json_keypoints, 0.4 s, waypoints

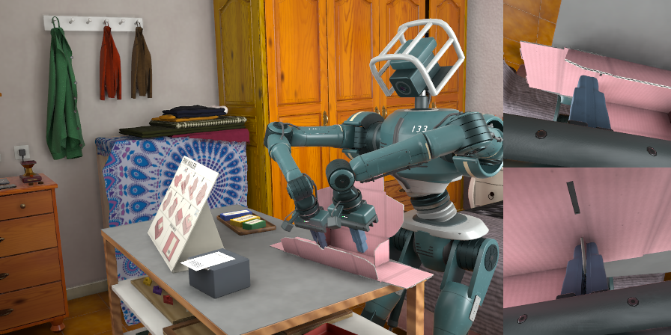R 378 -94 18, -43 -5 -90, 14 -99 -1, 2. L 476 151 92, -38 -4 -92, 7 -100 1, 0. Base. Camera 1399 977 503, -58 -80 -16, -81 59 -5
{"right": {"points": [430.2, -87.8, 126.1, 376.8, -83.4, 18.2, 379.7, -105.1, 18.1]}, "left": {"points": [522.0, 155.4, 203.3, 477.0, 141.1, 92.5, 475.5, 161.1, 92.4]}, "base": [0.0, 0.0, 0.000]}

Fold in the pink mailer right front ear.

{"right": {"points": [428.4, -89.2, 120.1, 377.0, -85.3, 11.3, 379.7, -105.4, 11.2]}, "left": {"points": [553.2, 180.4, 179.8, 508.4, 166.7, 68.8, 507.0, 186.8, 68.7]}, "base": [0.0, 0.1, 0.000]}
